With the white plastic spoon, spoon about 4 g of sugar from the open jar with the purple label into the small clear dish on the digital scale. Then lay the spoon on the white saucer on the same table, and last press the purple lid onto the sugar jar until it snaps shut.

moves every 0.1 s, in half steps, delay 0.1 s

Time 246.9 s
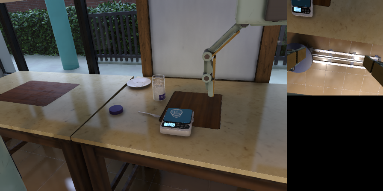C526 R557553349500600500594500465176e503364337

hold
R500504500
R500516500e500516500
R500530500e498532500
R500544500e500544500
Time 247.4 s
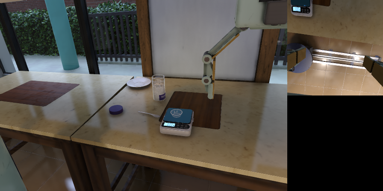C526 R556557349500600500594500465176e503368337

R502552500e506548501
R502552500e506548501
R500546500e502544500
R498540500e498540500
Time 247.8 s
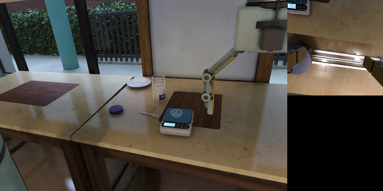C526 R557568349500600500594500465176e504378337

R500540500e498540500
R500540500e498540500
R500542500e500542500
R500540500e498540500
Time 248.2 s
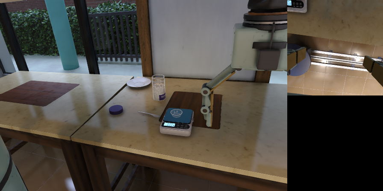C526 R557577349500600500594500465176e504387337

R500530500e492534498
R500514500e492518498
hold
hold
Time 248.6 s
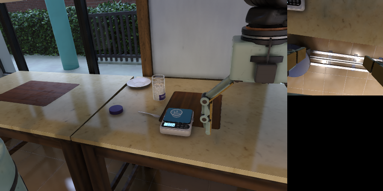C526 R557581349500600500594500465176e503392337

hold
hold
R489502512500496500460
R480502527500490500460
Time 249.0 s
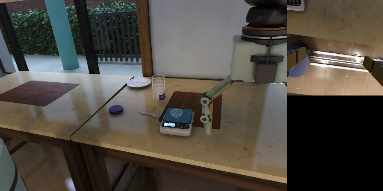C526 R555581351500600500595500467176e503392338

R465502550498482500460
R451504568498474500460
R438506583498470500460
R435506589500468502460
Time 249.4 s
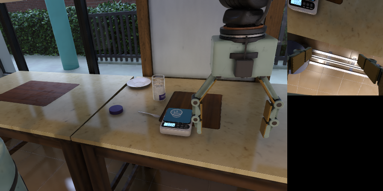C526 R546582364501600498599499484133e498390349

R432506594500466502460
R434506595500464502460
R432506592500464502460
R432506592502466502460
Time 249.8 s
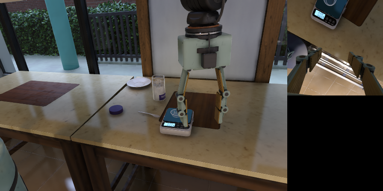C526 R530583386502600496599499513068e490389365

R432506594502466502460
R432506592502466502460
R432506594501466504474
R432506592501466504500
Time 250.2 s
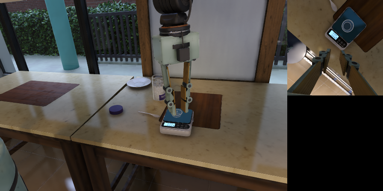C526 R516584407503600495592499538020e480390380

R432508594502466502500
R432508592502466502500
R432508592502466502500
R434510593502464502500
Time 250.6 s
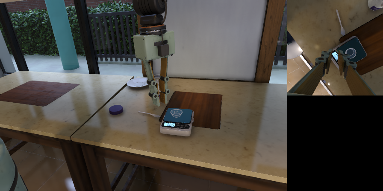C526 R501585427504600494580500561020e469392395

R434520591502464502500
R438532585502466500500
R445544579502468500500
R451546568504472503500
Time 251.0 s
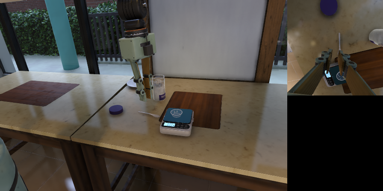C526 R488593444506600494562501579020e460398410

R466538548504480503500
R479524530504486501500
R489512514
R497504504
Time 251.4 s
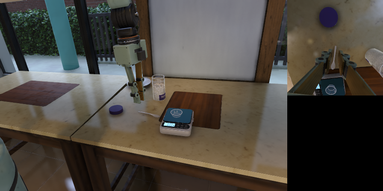C526 R484597450507600495555500584020e457403417

hold
hold
R500510498502500502500
R500522498501500504500
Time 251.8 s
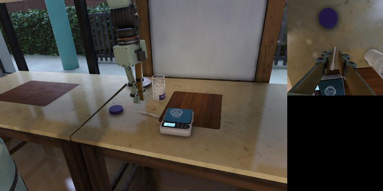C526 R484598450506600496555500584020e458403417

R502538498503500505500
R503548496505500507500
R501546496
R500540498503498505500
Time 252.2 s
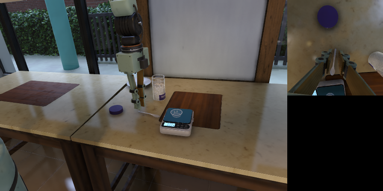C526 R485607449502600498555501583020e464410420

R498528500
R500520498502500500500
R500512500
R500508500
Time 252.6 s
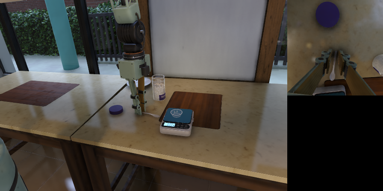C526 R484611449501600499555500584020e466413422

hold
hold
R500506500500500500490
R500506500500500500490
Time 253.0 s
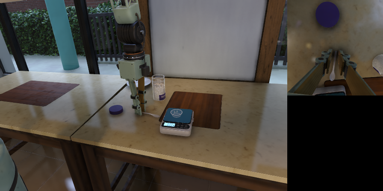C526 R484611449500600500554500584020e467413422

R500506500500500500490
R500506500498500498490
hold
R500504502500500500500
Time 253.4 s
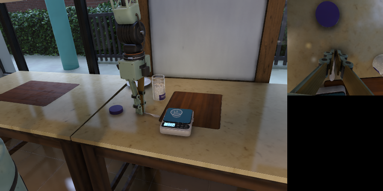C526 R484612449501600499554500584006e466414422

hold
hold
R500504500
hold
hold
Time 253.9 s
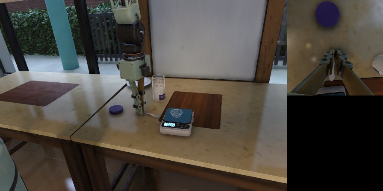C526 R484612449500600500554500584005e466414422

R500496500
R500482500
R499458504502498502500
R500434510503496507500
R503414517504494511500
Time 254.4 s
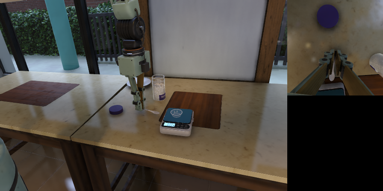C526 R484603450499600501553499585005e464407417

R503400523507492516500
R506392532509490518500
R508394538510488520500
R510408551510486522500
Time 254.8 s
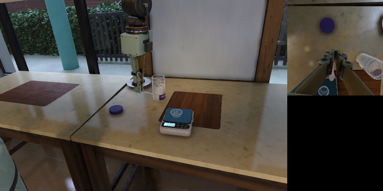C526 R486579457487599507546500589005e462394404

R511426566511486525500
R516448581511488527500
R519464594511488525500
R521476596512488523500
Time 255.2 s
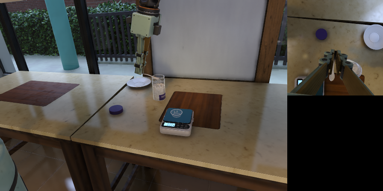C526 R489568472472596510538502592005e466397404

R519480586512488521500
R515486564511492517500
R510492543508496512500
R504496521507500506500
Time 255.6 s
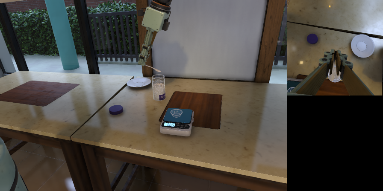C526 R492565487461591511531502595005e472406410

hold
hold
hold
R502496500502500511500
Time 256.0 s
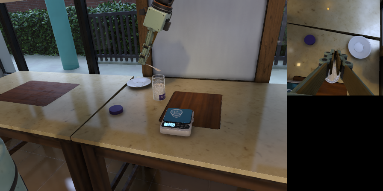C526 R492565487460591513532500595005e473406410

R506488499507500524500
R515482495514500542500
R520478492519500557500
R526484493522500564500
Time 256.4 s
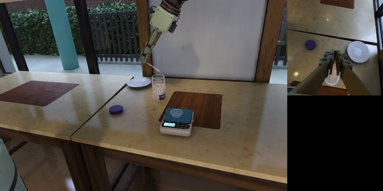C526 R494561486440578519531500595005e486414408

R530494492521500566500
R530514492519502557500
R528536492517502546500
R522554490515502538500
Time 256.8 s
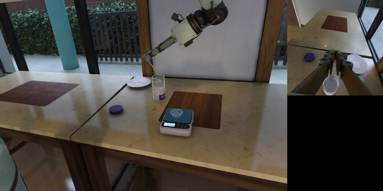C526 R500563485416548527531500595005e507439408

R522564492512502531500
R518560493507502524500
R513554495505502515500
R507544495501502504500
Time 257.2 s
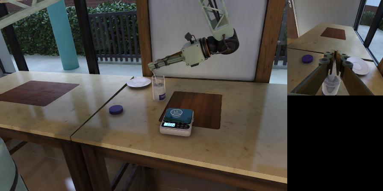C526 R504575483409531529531500595005e518462409

R507534497499502496500
R505518497497500485500
R505510497494500478500
R504504499491500476500
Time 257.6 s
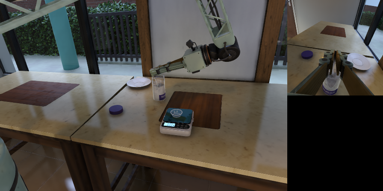C526 R505580483412536530532499595005e518461409

R502502500489500473500
R493498503490498471500
R485492505488498467500
R480490508487498463500
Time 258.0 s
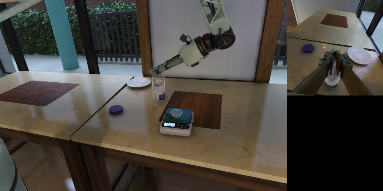C526 R504580483420554527532500595005e511447409

R476488507486498460500
R474488509486500458500
R474490509486498458500
R474494509484498458500
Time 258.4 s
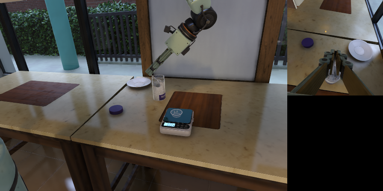C526 R499578485439576521532499595005e495426411

R474498509484498458500
R474500507484498458500
R476502507484500458500
R480502508484500460500
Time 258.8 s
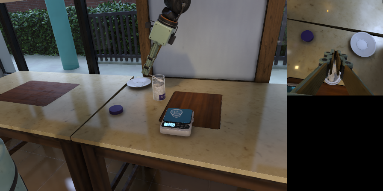C526 R494578487463592513532500595005e476413414

R484496507485500462500
R489492506488500469500
R489486504493498476500
R491486502495498485500
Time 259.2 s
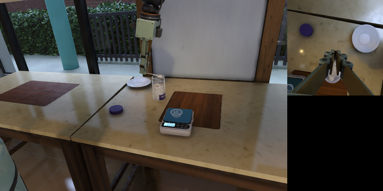C526 R491577488484599506532500595005e462405417

R494488501
hold
R500500500
R500500500
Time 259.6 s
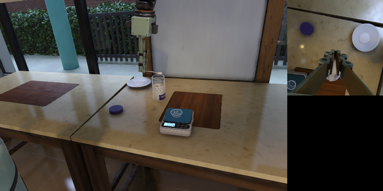C526 R490575488487599504531500595005e460404417

hold
hold
hold
R500500498
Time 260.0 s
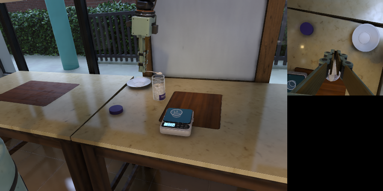C526 R490575488487599504531500595005e460404417

R503500486
R506498469
R514498444
R520498424
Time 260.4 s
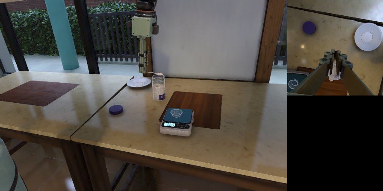C526 R492575481487599505531500595005e461401413

R520506412498502500500
R517516409
R514530413
R512538413
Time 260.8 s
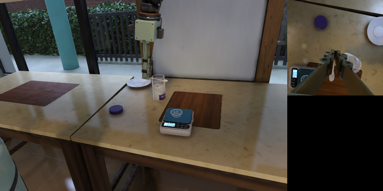C526 R496579460487599505532499595005e466397405

R510544414
R508542414498498502500
R511532417500500510500
R514522421504500519500
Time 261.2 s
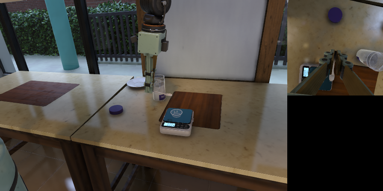C526 R498587444485599506532499595005e475398399

R520510435508500532500
R520502453510500539500
R524494470513500544500
R526488483515500546500
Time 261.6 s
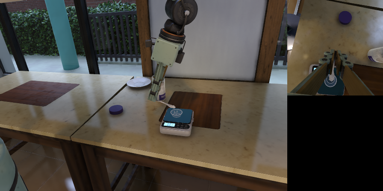C526 R502587432457589514532500595005e493405389

R529482490515500546500
R530480492517500546500
R531480490517500546500
R533482490517502548500
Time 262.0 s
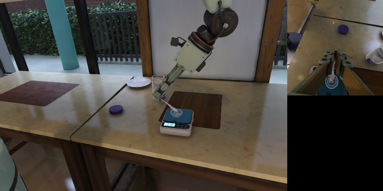C526 R508583430435573521531500595005e512420382

R533486490515502546500
R533490490516500542500
R524494493512500533500
R515498495507502524500
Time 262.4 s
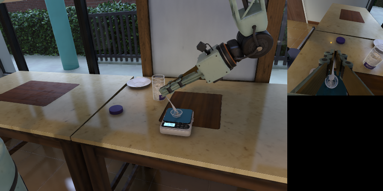C526 R515581428417548527531500595005e527439377

R504498499503502513500
R502500500
R500500500
hold
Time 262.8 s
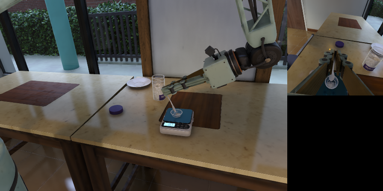C526 R515581428415545528532500595005e530443377

R500498500
R499486506500500498500
R495470515
R488454536499500496500
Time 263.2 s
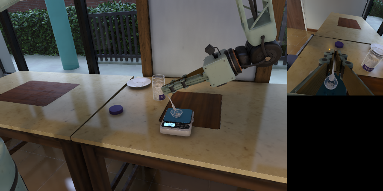C526 R515576430416546529532500595005e528440377

R483448564497498493500
R476448589
R472454607498500498500
R471458612500502498500
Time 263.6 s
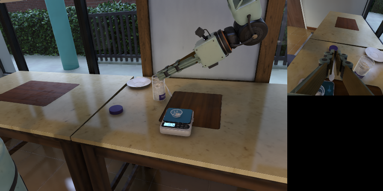C526 R509566450417550525530501595005e518432387

R469460612
R469464610
R470472608
R469488602
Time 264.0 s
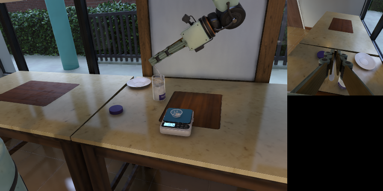C526 R504559471418551525529501596005e508431399

R474506588505504505500
R488528559508506512500
R505546527509506518500
R517558506511506525500
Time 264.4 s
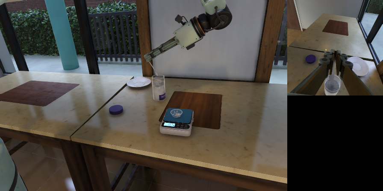C526 R500563484415545526530501595005e509441408

R521562496511504527500
R518560493508504522500
R513554495503502513500
R509544496502502502500
